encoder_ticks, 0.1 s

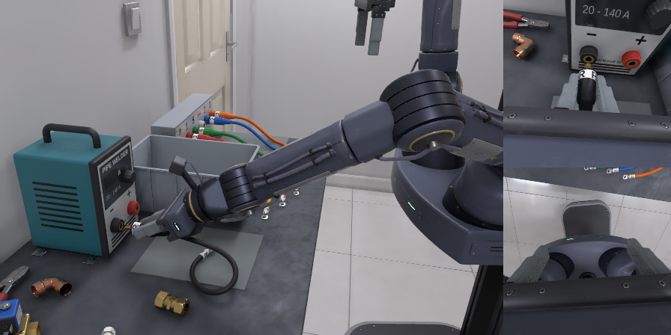R joints -72 14 -28 86 -8 96 45, 308 -25 375, 0 0 -100, 0 -100 0, 110. L joints 25 60 26 75 14 -7 119, 757 234 67, 84 -21 -50, -22 -97 3, 24. Torso joints 540. Base. Camera 564 954 527, -1 -91 -42, -100 0 2
1228,2202,1735,3026,1957,3142,2555,110,2329,2725,2340,2900,2211,1965,3405,24,540,0,0,2048

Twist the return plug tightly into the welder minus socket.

1228,2202,1735,3026,1957,3142,2555,110,2321,2730,2334,2886,2215,1973,3404,0,540,0,0,2048
